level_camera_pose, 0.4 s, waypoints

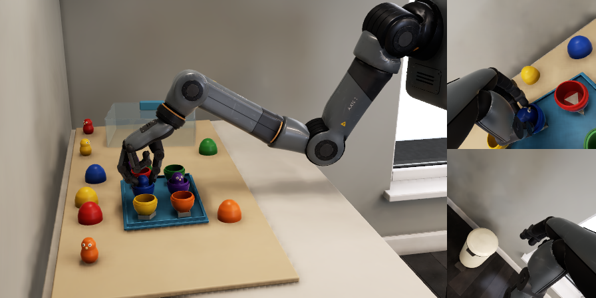R 608 396 1736, 0 100 0, -36 0 93, 96, tips 17 -13 122, 29 106 123, 6 107 125, -18 107 121. L -178 490 1169, -1 100 -2, 96 2 28, 24, tips 17 -26 123, 25 -67 125, 6 -65 125, -14 -43 57. Base. Camera 1386, 0 34 94, 100 1 0
R652599684500600500464500593096t500500500i500500500m500500500r500500500 L455622542499600498596502528024t500500500i500500500m500500500r500500500 B500500500

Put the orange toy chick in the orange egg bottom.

L455622542499600498596502528034t500503500i500496500m500494500r500502507
